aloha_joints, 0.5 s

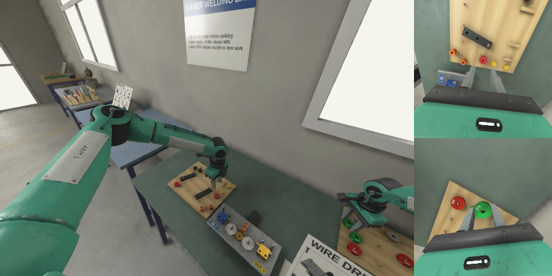R joints 97 59 -124 88 -86 62 -76, 599 -452 70, 1 0 -100, 97 24 1, 39. L joints 98 25 -118 91 98 -65 -52, 615 104 118, 0 -1 -100, 91 -42 0, 36. Torso joints 738. Base. Camera 142 21 689, 81 22 -55, 26 -96 0
[1.707, 0.428, -2.053, 1.584, 1.705, -1.137, -0.910, 0.32, 1.686, 1.025, -2.157, 1.541, -1.495, 1.076, -1.331, 0.35, 0.738, 0.000, 0.000, 0.000]

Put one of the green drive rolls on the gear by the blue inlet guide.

[1.643, 0.480, -2.019, 1.302, 1.760, -1.184, -1.218, 0.32, 1.707, 0.946, -2.139, 1.786, -1.601, 1.102, -0.853, 0.25, 0.739, 0.000, 0.000, 0.000]
